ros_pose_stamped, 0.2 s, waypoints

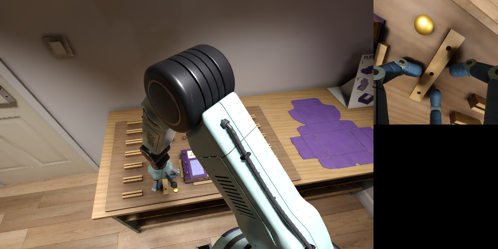R 343 258 25, 0 1 -100, -1 100 1, 46, tips 0 -31 133, 27 15 132, -27 15 133. Base. Head -9 52. Camera 43 199 765, 61 -9 -78, -15 -99 0
pose: {position: {x: 0.3427, y: 0.2579, z: 0.0254}, orientation: {x: 0.006, y: -1.000, z: -0.003, w: 0.001}}
gripper: {position: 0.0458}
thumb: {thumb_x: 0.0000, thumb_y: -0.0312, thumb_z: 0.1327}
index: {index_x: 0.0267, index_y: 0.0152, index_z: 0.1324}
middle: {middle_x: -0.0268, middle_y: 0.0152, middle_z: 0.1329}
base: {forward: 0.0000, left: 0.0000, turn_left: 0.000}
head: {pan: -0.149, tilt: 0.900}

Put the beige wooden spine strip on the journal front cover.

pose: {position: {x: 0.3429, y: 0.2589, z: 0.0204}, orientation: {x: 0.006, y: -1.000, z: -0.004, w: 0.000}}
gripper: {position: 0.0461}
thumb: {thumb_x: 0.0000, thumb_y: -0.0311, thumb_z: 0.1327}
index: {index_x: 0.0266, index_y: 0.0162, index_z: 0.1324}
middle: {middle_x: -0.0264, middle_y: 0.0155, middle_z: 0.1331}
base: {forward: 0.0001, left: 0.0000, turn_left: 0.000}
